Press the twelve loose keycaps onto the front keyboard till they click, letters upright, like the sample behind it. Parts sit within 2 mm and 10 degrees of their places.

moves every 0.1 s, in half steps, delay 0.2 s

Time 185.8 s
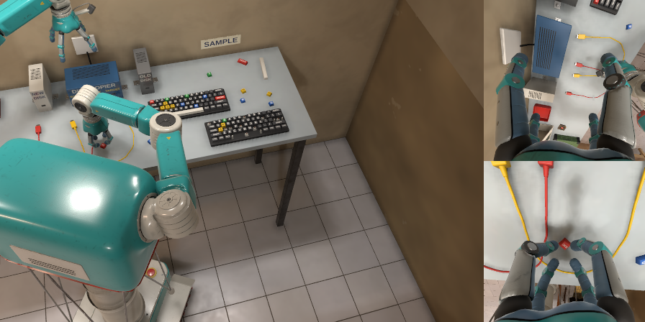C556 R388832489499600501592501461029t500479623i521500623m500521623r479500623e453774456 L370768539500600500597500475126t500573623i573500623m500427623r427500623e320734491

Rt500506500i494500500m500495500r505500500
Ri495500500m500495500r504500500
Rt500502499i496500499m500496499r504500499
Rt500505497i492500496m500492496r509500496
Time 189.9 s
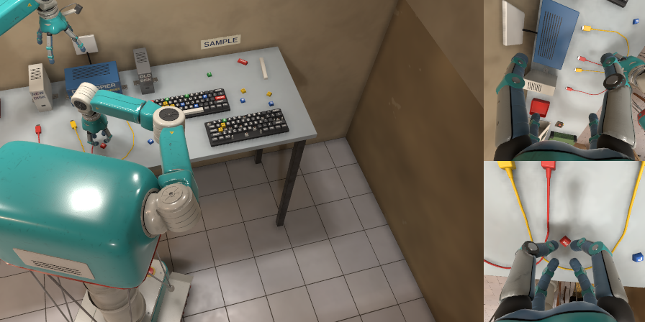C556 R388830489499600500592501462029t500479624i521500623m500521624r479500623e455773461 L361768537500600500598500481126t500573623i573500623m500427623r427500623e314734486

hold
R501518497 B500500500
R500540496499500498500
R499546498
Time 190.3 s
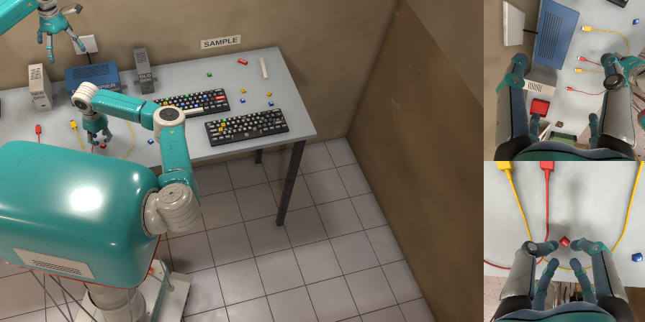C556 R388830490499600500592501461029t500479624i521500623m500521624r479500623e455773461 L361768537500600500598500481126t500573623i573500623m500427623r427500623e314734486

R499538498
R499524496
R501512497
hold
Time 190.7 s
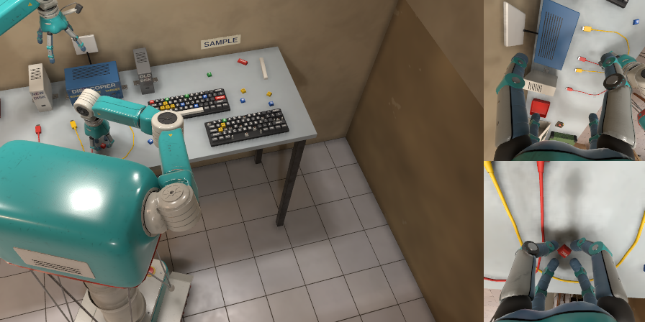C556 R388839490500600500592500461029t500479624i521500623m500521624r479500623e453777460 L361768537500600500598500481126t500573623i573500623m500427623r427500623e314734486

Rt500499500
hold
Rm500501500r499500500
Rt500504500i496500500m500496500r504500500
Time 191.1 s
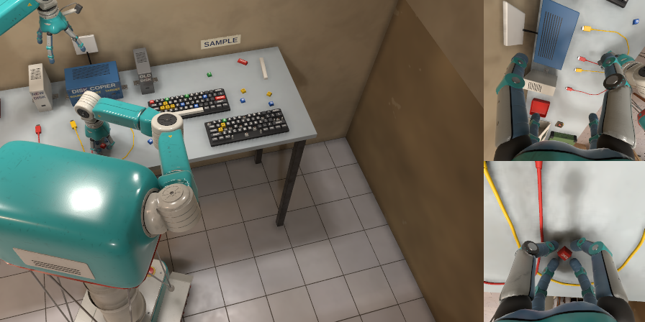C556 R388840489500600500592500461029t500479623i521500623m500521623r479500623e453778460 L360768537500600500598500481126t500573623i573500623m500427623r427500623e314734486

Rt500505500i495500500m500495500r505500500
R499502498t500505500
Rt500505500i495500500m500495500r505500500
Rt500505500i495500500m500495500r505500500
